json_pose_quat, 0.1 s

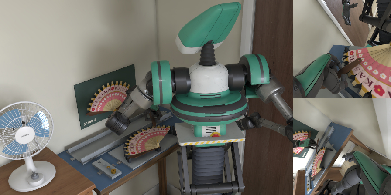R 180 -85 108, -17 96 -23, 85 2 -53, 96, tips 15 -12 123, 21 106 124, 4 106 125, -13 107 122, -28 104 102. L 381 234 83, -2 0 -100, -5 100 0, 9, tips 18 -29 107, 18 -63 108, 6 -44 68, -10 -41 61, -22 -40 55. Base. Camera -1293 283 1015, 91 -1 -42, -4 -100 -6
{"right": {"position": [0.180, -0.085, 0.108], "rotation": [0.567, -0.654, -0.434, -0.249], "gripper": 0.096, "thumb": [0.015, -0.012, 0.123], "index": [0.021, 0.106, 0.124], "middle": [0.004, 0.106, 0.125], "ring": [-0.013, 0.107, 0.122], "little": [-0.028, 0.104, 0.102]}, "left": {"position": [0.381, 0.234, 0.083], "rotation": [0.008, 0.025, -1.000, 0.000], "gripper": 0.009, "thumb": [0.018, -0.029, 0.107], "index": [0.018, -0.063, 0.108], "middle": [0.006, -0.044, 0.068], "ring": [-0.010, -0.041, 0.061], "little": [-0.022, -0.040, 0.055]}, "base": [0.000, 0.000, 0.000]}

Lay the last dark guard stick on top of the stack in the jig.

{"right": {"rotation": [0.567, -0.654, -0.435, -0.248]}, "left": {"position": [0.349, 0.219, 0.083], "rotation": [0.010, -0.062, -0.998, 0.005], "gripper": 0.007, "thumb": [0.017, -0.031, 0.105], "index": [0.018, -0.061, 0.106], "little": [-0.021, -0.040, 0.055]}}
